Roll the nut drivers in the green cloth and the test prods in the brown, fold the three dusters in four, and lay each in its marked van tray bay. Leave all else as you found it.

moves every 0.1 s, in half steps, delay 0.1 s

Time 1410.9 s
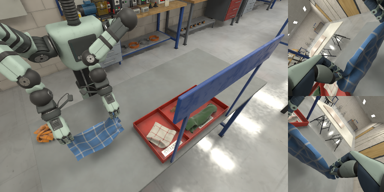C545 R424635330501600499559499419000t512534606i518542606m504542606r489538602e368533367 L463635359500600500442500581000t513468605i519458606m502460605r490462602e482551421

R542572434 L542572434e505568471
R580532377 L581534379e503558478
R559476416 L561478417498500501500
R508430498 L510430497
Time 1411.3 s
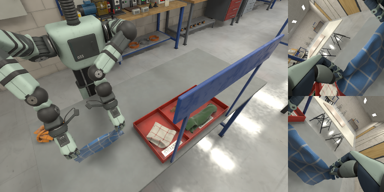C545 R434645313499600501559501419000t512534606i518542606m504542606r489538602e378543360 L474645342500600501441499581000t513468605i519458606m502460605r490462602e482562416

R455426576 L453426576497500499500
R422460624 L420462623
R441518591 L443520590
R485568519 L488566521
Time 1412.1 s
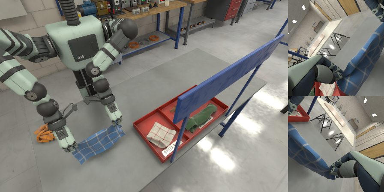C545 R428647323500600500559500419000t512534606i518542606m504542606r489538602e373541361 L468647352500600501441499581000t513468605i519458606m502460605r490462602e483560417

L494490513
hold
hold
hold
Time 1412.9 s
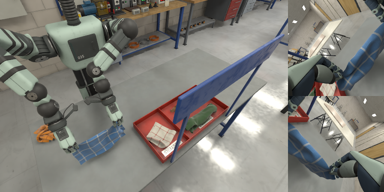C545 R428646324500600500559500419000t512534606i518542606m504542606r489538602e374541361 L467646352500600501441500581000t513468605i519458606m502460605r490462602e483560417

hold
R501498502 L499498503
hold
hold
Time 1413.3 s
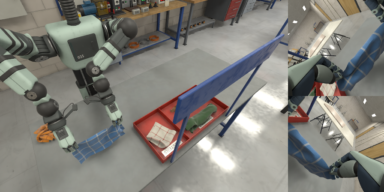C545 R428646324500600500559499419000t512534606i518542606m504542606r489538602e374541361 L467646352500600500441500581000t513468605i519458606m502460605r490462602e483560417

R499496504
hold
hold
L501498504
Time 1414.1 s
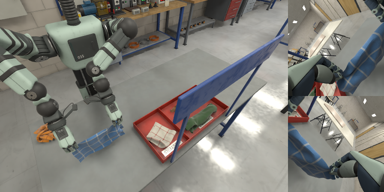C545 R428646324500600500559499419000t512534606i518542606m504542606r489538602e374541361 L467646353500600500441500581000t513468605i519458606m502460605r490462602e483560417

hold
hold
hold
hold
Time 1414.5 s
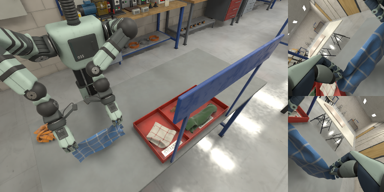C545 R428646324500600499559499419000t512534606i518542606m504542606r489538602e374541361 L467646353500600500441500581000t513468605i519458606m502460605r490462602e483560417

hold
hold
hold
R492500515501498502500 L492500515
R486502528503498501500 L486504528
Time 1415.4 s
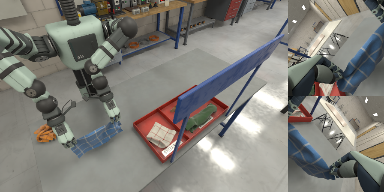C545 R424647330499600501559501419000t512534606i518542606m504542606r489538602e372539362 L463647358499600501441499581000t513468605i519458606m502460605r490462602e483559418

R483504531503500501500e487500500 L483506531503500501500
R483504531503500501500e487502500 L483504531
R483506531e493502498 L483508531503502501500
R482510529501500502500e497504497 L483512531
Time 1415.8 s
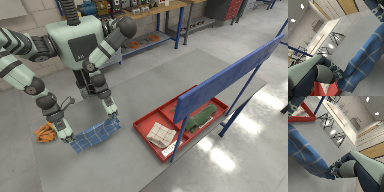C545 R420648337498600503559504419000t512534606i518542606m504542606r489538602e369539362 L459648365499600502441497581000t513468605i519458606m502460605r490462602e482558417

R484514528 L484514528501500502500
R484514528501500502500 L484514528
R486514528503500501500 L484514528503500501500
R485514526 L485516526
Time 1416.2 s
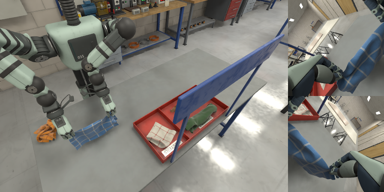C545 R416651342497600504559505419000t512534606i518542606m504542606r489538602e368540361 L455652371498600503442496581000t513468605i519458606m502460605r490462602e480560416

R492516513503500501500 L494516515503500501500
R502516499503500503500 L504516501503500503500
R508516493503500503500 L508516491503500503500
R510516492503500503500 L510516491503500503500
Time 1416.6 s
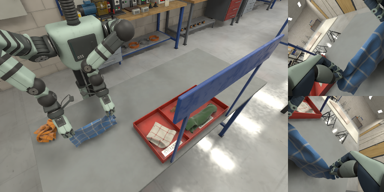C545 R415655344496600506559507420000t512534606i518542606m504542606r489538602e370543359 L454655372496600506442493581000t513468605i519458606m502460605r490462602e481562416

R511514488503500503500 L511514488
R510512486 L512512486503500501500
R512510486503500501500 L512512484503500501500
R513512483 L512512484503500501500
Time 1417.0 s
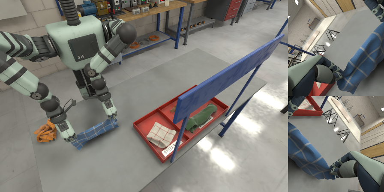C545 R417658341494599508559510420000t512534606i518542606m504542606r489538602e373545358 L457659369495600508442490581000t513468605i519458606m502460605r490462602e482565415

R513512483501500502500 L513512483501500504500e512520498
R513512483501500502500 L513512483e513518500
R513512483503500501500 L513512483501500502500e506518498
R512514484 L512514486503500501500
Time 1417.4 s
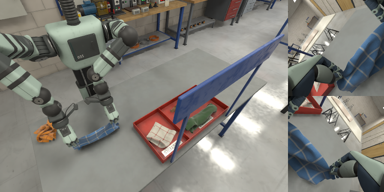C545 R419661337493599510559512420000t512534606i518542606m504542606r489538602e376547357 L459661365493599509442489581000t513468605i519458606m502460605r490462602e483567415

R512514484501500502500 L512514484
R512516486 L512516484
R513514483501500502500 L513516483503500501500
R513514483503500501500 L513516483
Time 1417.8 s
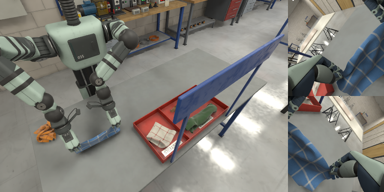C545 R422665333492599511559514420000t512534605i518542606m504542606r489538602e379551355 L461665361492599511442487580000t513468605i519458606m502460605r490462602e484571414

R513516483 L513514483501500502500
R512516484 L512514486
R512514484501500502500 L512514486
R512514486 L512516486501500502500
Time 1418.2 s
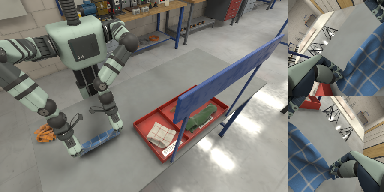C545 R425669328491599513558516420000t512534605i518542606m504542606r489538602e382556353 L465669356491599512442485580000t513468605i519458606m502460605r490462602e483575413

R512516486 L512516484
R514516485500500500500 L512516484
R512516486 L512516484500500500500
R512514484 L512516486
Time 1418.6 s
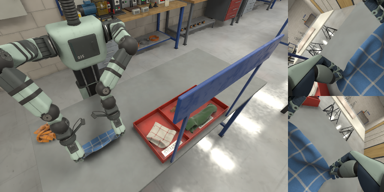C545 R428673324490599513558517421000t512534605i518542606m504542606r489538602e385560352 L467673352490599513442484580000t513468605i519458606m502460605r490462602e482579412

R512514484500500500500 L512514486500500500500
R512514486 L512514486
R512514486500500500500 L512514486
R510514486 L512514486500500500500
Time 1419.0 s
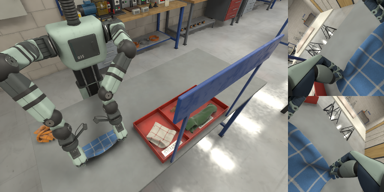C545 R430676321490599514558517421000t512534605i518542606m504542606r489538602e387564352 L469676349490599513442484580000t513468605i519458606m502460605r490462602e480582412

R510514486 L510514486
R510514486 L510514486
R512514486 L511514488
R513512487 L511512488
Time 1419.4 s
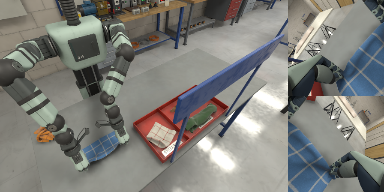C545 R432679317490598514558517421000t512534605i518542606m504542606r489538602e390568351 L472680345490599514442483580000t513468605i519458606m502460605r490462602e478586411

R506506494 L506508494
R502500499500500500500
hold
hold
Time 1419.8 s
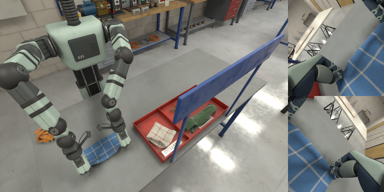C545 R434681314490598514558517421000t512534605i518542606m504542606r489538602e391571351 L473682343490599514442483580000t513468605i519458606m502460605r490462602e476589411

L501498504
hold
R501498502 L503500503
R503500501 L505500503
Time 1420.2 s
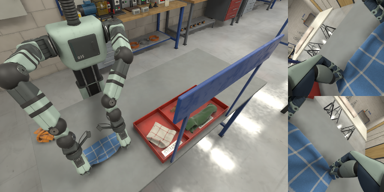C545 R434681314490598514558517421000t512534605i518542606m504542606r489538602e391571351 L473682343490599513442484580000t513468605i519458606m502460605r490462602e476589411

hold
R501498502
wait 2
Rt504528486i498484492m500492495r500502500 Lt503473487i497515492m502507496r500498501
Rt502510495i499498498m499503498r499509501 Lt501490495i499502498m501496499r500493500
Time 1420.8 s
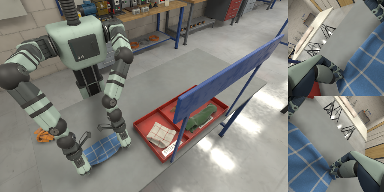C545 R434682314490598514558517421000t512534605i518542606m504542606r489538602e391571351 L474682343490599513442483580000t513468605i519458606m502460605r490462602e477589411

Rt501488499i500514500m499519501r499522502 Lt500510499i500486500m501483500r499480501
Rt501481500i500518500m500518500r500519500 Lt499518500i499483500m501480500r500478500
Rt501478499i500519499m500516499 Lt499520500i499483499m502485499r500486500
Rt500487500i500511500r501507498 Lt499512501i499489500m501490500r501492499
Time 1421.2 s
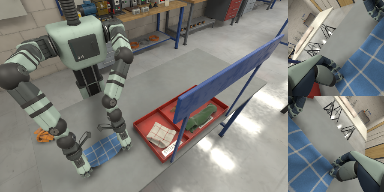C545 R434682314490598514558517421014t513528605i518553606m503556607r488555604e391571351 L474682343490599513442483580013t513473604i519448605m502446605r489446603e477589411

Rt500496500i500504500r501505499 Lt500504500m501496500r500496499
Rm500501500 Lr500497500
Rt500501500i500499500 Lt500499500
hold
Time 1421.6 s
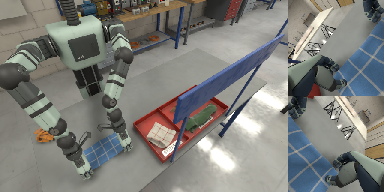C545 R434682314490598514558517421035t513515605i518563606m503563605r490563602e391571351 L474682343490599513442483580035t513485604i518437605m504437605r489437602e477589411

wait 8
R499484504497500499500 L499484504497500499500
R497470503492500496500 L497470505495498497500
R497464503492500494500 L498462507494498496500
R496468506492498496500 L498464507494502496500
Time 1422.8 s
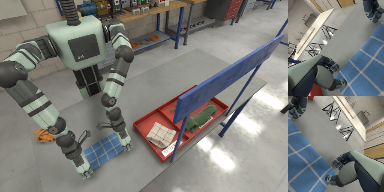C545 R434678314492599511559514420034t513516604i518563605m503563605r490563602e389567351 L474678343492599511442486580034t512484605i518437605m504437605r489437602e478585411

R494474508494488496500 L497472509494514496500
R493480511497476497500 L494482515495526497500
R490484514497470497500 L493484517496532499500
R490484516497468497500 L493484517496532499500
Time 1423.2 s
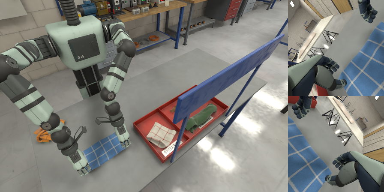C545 R433673315494600507566509425034t513516604i518563605m503563605r490563602e386564352 L473673344495600508450491586034t512484605i518437605m504437605r489437602e481580412

R490484516497470497500e471496495 L492484515494532500500e532484515
R492484513497470497500 L492484515496532499500e530486515
R490484514499468496500 L495484516495532497500
R490486514499468496500 L493486517495532497500
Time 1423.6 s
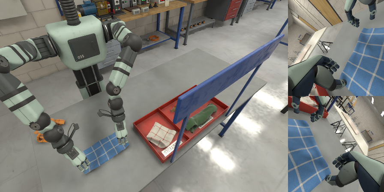C545 R431670318495600503582506443034t513516604i518563605m503563605r490563602e380561351 L471670347498600506472494596034t512484605i518437605m504437605r489437602e488575416

R490492516499470498500 L493490517496530501500
R491498518499470498500 L491496518498530501500
R491500518499470498500 L493500517498530501500
R489502518500470500500 L491502518498530501500
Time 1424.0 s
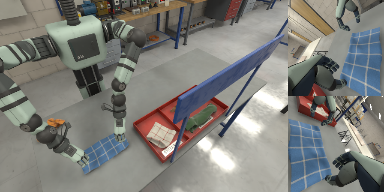C545 R429669321497600501594503466034t513516604i518563605m503563605r490563602e375561350 L469668350500600503498497600034t512484605i518437605m504437605r489437602e493571419

R488502516500470500500 L492502520498530501500
R491500518502470499500 L491500518499530503500
R489500518502470499500 L493500517499530503500
R489502518499470498500 L491502518500530500500
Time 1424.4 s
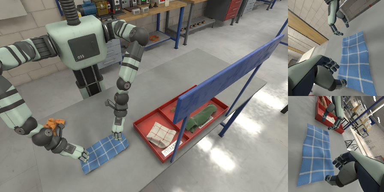C545 R426669324497600501599503489034t513516604i518563605m503563605r490563602e375562350 L467669353499600502521498598034t512484605i518437605m504437605r489437602e496570421

R491502518499470498500 L492502520500530500500
R490500516500470500500 L489500518498530501500
R491500518500470500500 L491500518498530501500
R491500518500470500500 L494500519498528501500
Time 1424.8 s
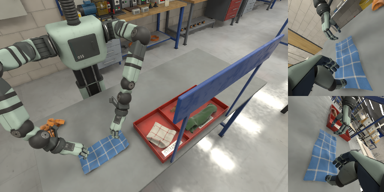C545 R424670327498600500600502509034t513516604i518563605m503563605r490563602e375563350 L465670356500600502540498591034t512484605i518437605m504437605r489437602e497570422

R491500518502470499500 L494500519498528501500e510510505
R489502518502470499500 L491502518498530501500
R489502518499470498500 L489502518498530501500
R491500518499470498500 L491500518498530501500
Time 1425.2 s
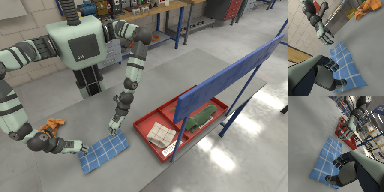C545 R422670330498600500595501532034t513516604i518563605m503563605r490563602e376565350 L463670360500600501560499580034t512484605i518437605m504437605r489437602e499571423

R491500518500470500500 L491500518500530500500
R490500516500472500500 L493502517500528500500
R495500512500482500500 L495500512
R498498507500494500500 L498500507501504502500
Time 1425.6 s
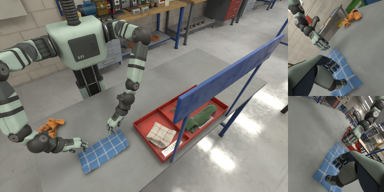C545 R420671333500600500585500552034t513516604i518563605m503563605r490563602e378566350 L461671363500600500576500565034t512484605i518437605m504437605r489437602e498571422

R499498503
hold
hold
hold
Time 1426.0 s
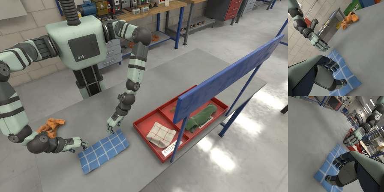C545 R420671333500600500584500555034t513516604i518563605m503563605r490563602e378566349 L461671363499600501577500563034t512484605i518437605m504437605r489437602e498571422

R505508503 L501510502
R507520502500498500500 L503522501497502499500
R507524502 L503526501
R507524502 L503526503
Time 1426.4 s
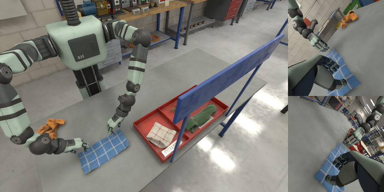C545 R420674333500600500583500555034t513516604i518563605m503563605r490563602e379568349 L461674363500600500578500563034t512484605i518437605m504437605r489437602e498573422

R508524504501498497500 L503526503
R508524504 L503524501
R505522503 L501524502
R501520502 L501522502
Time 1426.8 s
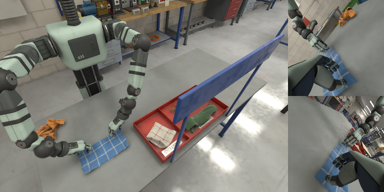C545 R422680333501600501583499556034t513516604i518563605m503563605r490563602e381575348 L462680363500600500578500563034t512484605i518437605m504437605r489437602e497579421

R499520503 L499522504
R501520504 L501518504
R501512504 L499512504
hold
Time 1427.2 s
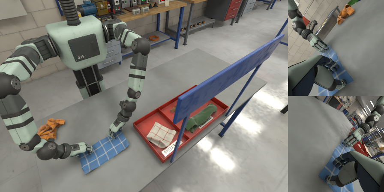C545 R422684333501600501583499556034t513516604i518563605m503563605r490563602e381579348 L462684363500600500578500563034t512484605i518437605m504437605r489437602e497582420

hold
hold
R499500503 L501500502
R499502503 L501502502
R501504504 L501506502
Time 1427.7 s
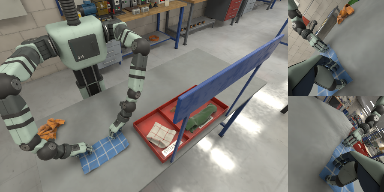C545 R422685333501600501583499556034t513516604i518563605m503563605r490563602e381579348 L462685363500600500578500563034t512484605i518437605m504437605r489437602e497583420

R501504504 L501506504
R501504502 L501508504
R501504502 L501508504
hold
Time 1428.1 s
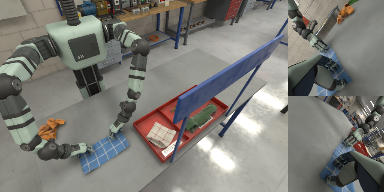C545 R422685333501600501583499556034t513515604i518562605m503563605r490563602e381580347 L462685363500600499578500563034t512484605i517437605m504437605r489437602e497584420

Ri500501500
R499506503t500501500
L501506504
hold
Ri500502500
Lt501499500m499499501
Rt500502500
Li500501500
hold
Ri500501500m500499500r500499500 Lt500498500i500502500m500502500r500502500
R501504502t500505500i500496500m500496500r500496500 Lt500495500i500505500m500505500r500505500
Rr500495500 Lm500506500r500505500
Rm500496500r500495500 Lt500495500i500505500m500505500r500506500
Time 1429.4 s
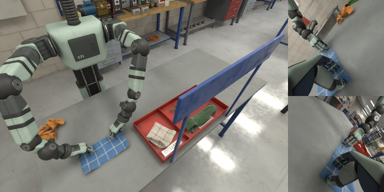C545 R422685333501600500583499556033t513516604i518562605m503562605r490562602e381580348 L462685363500600499578500563032t513483605i517439605m503439605r489439602e497584420

R499504503t500504500i500496500m500496500r500495500 Lt500495500i500506500m500506500r500506500
Rt500504500i500496500m500496500r500496500 Li500506500m500506500r500506500
Rt500504500i500495500m500496500r500496500 Lt500495500i500507500m500506500r500506500
Rt500505500i500495500m500496500r500496500 Lt500495500i500508499m500507499r500506500
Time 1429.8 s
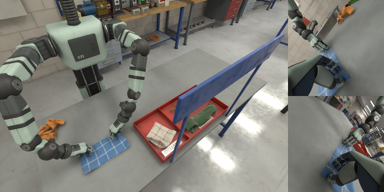C545 R422685333501600501583499556026t513520604i518560605m503557605r490556602e381580348 L461685363500600499578501563022t512478605i517442606m503444606r489446602e497584420

Rt500505500i500494500m500496500r500496500 L504508507t500495500i500509499m500507499r500506500
Rt500505500i500493499m500495500r500495500 Lt500495500i500504499m500507499r500506500
Rt500505500i500498499m500495500r500496500 Lt500495500m500506500r500506500
Rt500505500m500495500r500495500 L504510507t500495500m500505500r500506500
